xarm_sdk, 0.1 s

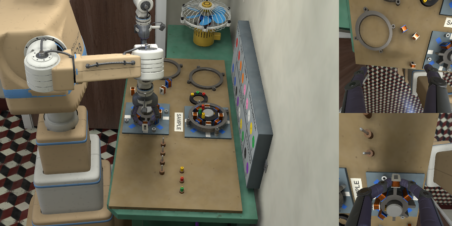R 316 -48 892, 0 -1 -100, -99 15 0, 14, tips 0 -15 145, 0 16 146. L 336 271 988, 0 0 -100, 0 -100 0, 126, tips 0 75 146, 0 -74 147. Base. Camera 221 -1295 2049, 11 74 -66, 99 -12 3
right.set_servo_cartesian([316.0, -48.1, 891.5, 180.0, -0.5, -98.7])
right.set_gripper_position(96)
right.move_thumb(0.0, -14.6, 145.4)
right.move_index(0.0, 16.2, 145.8)
left.set_servo_cartesian([336.3, 271.1, 987.6, 179.8, -0.2, 0.0])
left.set_gripper_position(850)
left.move_thumb(0.0, 74.6, 146.0)
left.move_index(0.0, -74.0, 146.6)
base.move(0.0, 0.0, 0.0)

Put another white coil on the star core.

right.set_servo_cartesian([316.4, -46.6, 885.2, 180.2, -0.1, -98.3])
right.set_gripper_position(2)
right.move_thumb(0.0, 10.9, 131.6)
right.move_index(0.0, -19.6, 125.4)
left.set_servo_cartesian([336.5, 270.6, 987.7, 179.9, -0.2, 0.0])
base.move(0.0, 0.1, 0.0)
